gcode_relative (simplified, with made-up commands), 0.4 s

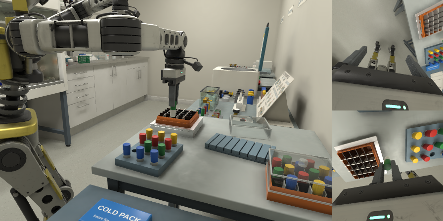R 462 -315 135, -1 0 -100, -78 -62 1, 20. L 402 26 326, 0 0 -100, 0 -100 0, 110. Base. Camera 25 -983 337, 50 82 -28, 86 -51 3

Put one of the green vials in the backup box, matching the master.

T1 G91 G1 X95.0 Y41.5 Z-2.1 A0.0 B0.0 C0.0 S15.8
